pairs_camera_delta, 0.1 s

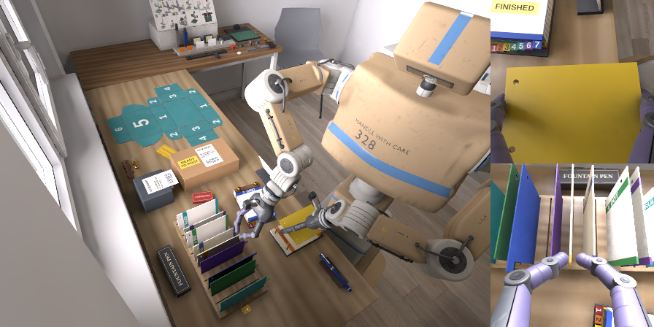R -15 214 899, -55 75 37, -50 -65 57, 8, tips 0 -12 146, 0 12 146. L 196 203 1005, -33 26 91, 86 -32 40, 126, tips 0 80 142, 0 -80 142. Base. Camera 914, 7 -69 -72

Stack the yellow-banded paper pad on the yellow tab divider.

R: position x=-3 y=+5 z=+2 rotation rx=-0.2 ry=-0.2 rz=+0.0 grip=+1 thumb thumb_x=+0 thumb_y=-1 thumb_z=+0 index index_x=+0 index_y=+0 index_z=+0 | L: position x=-19 y=+4 z=+1 rotation rx=+0.1 ry=-0.2 rz=+0.4 thumb thumb_x=+0 thumb_y=-29 thumb_z=+8 index index_x=+0 index_y=+49 index_z=+8 | base forward=+0 left=+0 turn_left=+0.0
